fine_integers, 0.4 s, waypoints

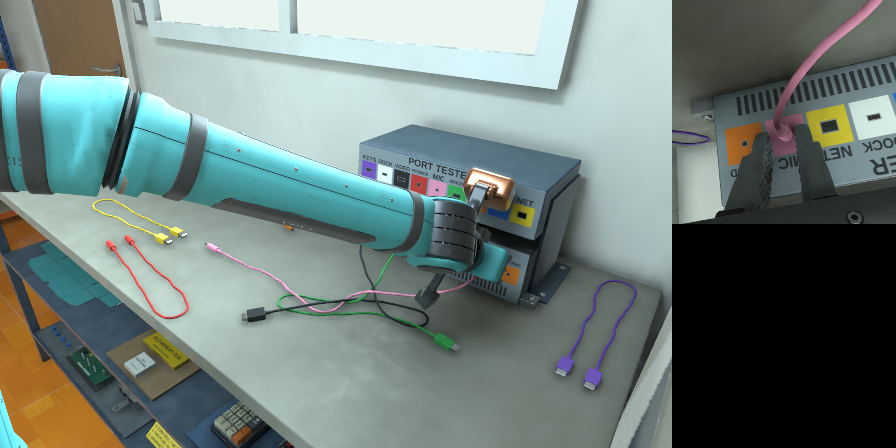R 738 -277 64, 80 0 -59, 0 100 0, 19. Base. Camera 99 -491 465, 68 57 -46, 65 -76 1
73775,-27661,6407,0,22070,-17,1931,0,0,0

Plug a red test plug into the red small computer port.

69824,-23875,9984,-889,22382,443,1931,12,-21,2
